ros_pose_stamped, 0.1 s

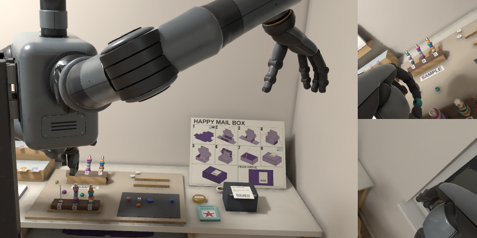R 497 -347 607, 0 0 -100, 100 0 0, 96, tips 17 -13 122, 29 106 123, 6 107 125, -18 107 121. L 147 346 150, 2 -1 -100, -18 -98 1, 3, tips 16 -32 107, 25 -57 109, 6 -45 63, -14 -43 56. Base. Camera -93 -1062 782, 40 87 -28, 91 -40 5
right_pose: {position: {x: 0.4968, y: -0.3469, z: 0.6069}, orientation: {x: -0.707, y: -0.707, z: 0.000, w: 0.000}}
right_gripper: {position: 0.0960}
right_thumb: {thumb_x: 0.0168, thumb_y: -0.0127, thumb_z: 0.1219}
right_index: {index_x: 0.0291, index_y: 0.1060, index_z: 0.1235}
right_middle: {middle_x: 0.0056, middle_y: 0.1070, middle_z: 0.1246}
right_ring: {ring_x: -0.0180, ring_y: 0.1068, ring_z: 0.1211}
left_pose: {position: {x: 0.1468, y: 0.3461, z: 0.1500}, orientation: {x: 0.996, y: -0.092, z: 0.010, w: 0.004}}
left_gripper: {position: 0.0026}
left_thumb: {thumb_x: 0.0165, thumb_y: -0.0317, thumb_z: 0.1070}
left_index: {index_x: 0.0248, index_y: -0.0570, index_z: 0.1089}
left_middle: {middle_x: 0.0056, middle_y: -0.0448, middle_z: 0.0633}
left_ring: {ring_x: -0.0135, ring_y: -0.0427, ring_z: 0.0564}
base: {forward: 0.0000, left: 0.0000, turn_left: 0.000}

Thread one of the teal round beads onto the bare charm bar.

right_pose: {position: {x: 0.4978, y: -0.3460, z: 0.6067}, orientation: {x: -0.707, y: -0.707, z: 0.000, w: 0.001}}
left_pose: {position: {x: 0.1222, y: 0.3548, z: 0.1491}, orientation: {x: 0.997, y: -0.080, z: 0.006, w: 0.003}}
left_gripper: {position: 0.0000}
left_thumb: {thumb_x: 0.0183, thumb_y: -0.0367, thumb_z: 0.1050}
left_index: {index_x: 0.0244, index_y: -0.0519, index_z: 0.1060}
left_ring: {ring_x: -0.0134, ring_y: -0.0427, ring_z: 0.0564}
base: {forward: 0.0001, left: 0.0000, turn_left: 0.000}
